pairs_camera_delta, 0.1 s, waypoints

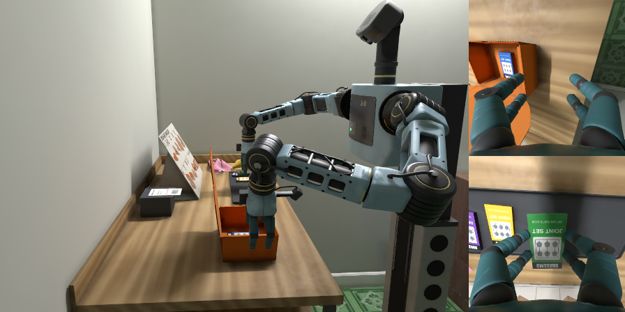R 62 65 1578, 1 98 22, 11 22 -97, 49, tips 19 -32 130, 19 33 131, -19 33 131, -19 -32 131. L 57 178 849, -2 82 57, 6 57 -82, 67, tips 19 41 131, 19 -42 131, -19 -42 131, -19 42 131. Base. Camera 490, -1 -98 -22

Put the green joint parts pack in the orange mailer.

R: position x=+0 y=-12 z=-95 rotation rx=+0.1 ry=+0.3 rz=-0.1 grip=-15 thumb thumb_x=+0 thumb_y=+12 thumb_z=-3 index index_x=+0 index_y=-21 index_z=-5 middle middle_x=+0 middle_y=-20 middle_z=-5 ring ring_x=+0 ring_y=+19 ring_z=-4 | L: position x=+0 y=+0 z=-1 rotation rx=+0.1 ry=+0.0 rz=+0.0 grip=+1 thumb thumb_x=+0 thumb_y=+0 thumb_z=+0 index index_x=+0 index_y=+0 index_z=+0 middle middle_x=+0 middle_y=+0 middle_z=+0 ring ring_x=+0 ring_y=+1 ring_z=+0 | base forward=+0 left=+0 turn_left=+0.0
